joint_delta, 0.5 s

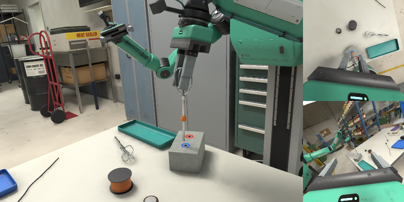R joints 35 42 4 92 -62 80 -33, 619 -345 331, 31 95 -7, 91 -31 -27, 110. L joints 75 25 -56 82 -117 100 26, 729 139 214, 27 -10 -96, -36 -93 -1, 30. Torso joints 592. Camera 1069 521 329, -53 -79 -29, -81 58 -9

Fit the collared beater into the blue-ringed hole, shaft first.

L505495497489505511497470
